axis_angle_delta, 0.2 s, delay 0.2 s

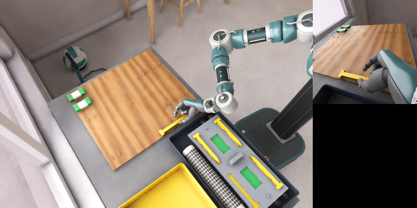R 636 -173 52, 71 10 -69, 14 -99 0, 11, tips 15 28 124, 15 66 125, 7 43 74, -10 40 66, -21 39 60. Base. Camera 919 213 1005, -21 -45 -87, -88 46 -3

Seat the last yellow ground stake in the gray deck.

position: 0.1 0.0 -0.7; rotation: -0.72 -0.27 0.64 0.1; gripper: 1.2; thumb: 0.0 0.0 0.0; index: 0.0 0.0 0.0; middle: 0.0 0.0 0.0; ring: 0.0 0.0 0.0; little: 0.0 0.0 0.0
base: 0.0 0.0 0.0
